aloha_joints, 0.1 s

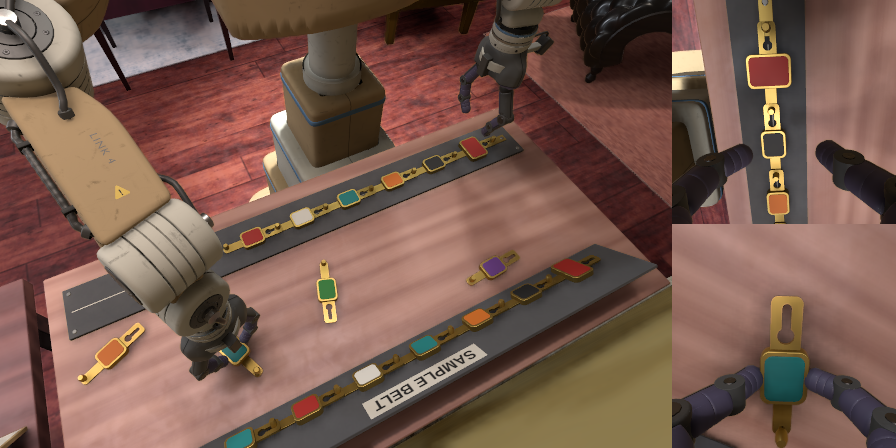R joints 81 35 -108 57 -65 5 0, 459 -388 34, 0 0 -100, -42 91 0, 27, tips 0 -22 145, 0 22 146. L joints 99 15 -109 120 -71 -2 13, 297 142 136, 0 0 -100, 100 -1 0, 43, tips 0 30 146, 0 -30 146. Torso joints 540. Base. Camera 653 -319 644, -45 23 -86, 44 90 1
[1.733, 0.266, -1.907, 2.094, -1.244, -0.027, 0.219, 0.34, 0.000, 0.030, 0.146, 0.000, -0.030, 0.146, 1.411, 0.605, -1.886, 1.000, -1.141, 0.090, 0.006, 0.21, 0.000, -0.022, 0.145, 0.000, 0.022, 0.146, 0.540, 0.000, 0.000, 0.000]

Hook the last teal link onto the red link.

[1.733, 0.266, -1.908, 2.094, -1.244, -0.027, 0.219, 0.34, 0.000, 0.030, 0.146, 0.000, -0.029, 0.147, 1.420, 0.687, -1.805, 1.154, -1.208, 0.013, 0.235, 0.10, 0.000, 0.000, 0.135, 0.000, -0.011, 0.131, 0.540, 0.000, 0.000, 0.000]
